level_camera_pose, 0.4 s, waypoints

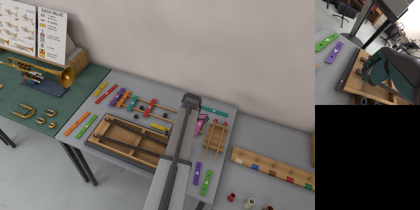R 105 915 522, 0 100 0, -52 0 -85, 16, tips 15 31 122, 25 62 123, 6 62 122, -8 28 64, -17 31 56. Base. Camera 1000, 0 76 65, 100 -1 0
R526729381500600500448500415016t500500500i500500500m500500500r500500500l500500500 B500500500

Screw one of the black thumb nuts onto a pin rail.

R526731380500600500448500415002t502517494i498491498m500492497l501500501
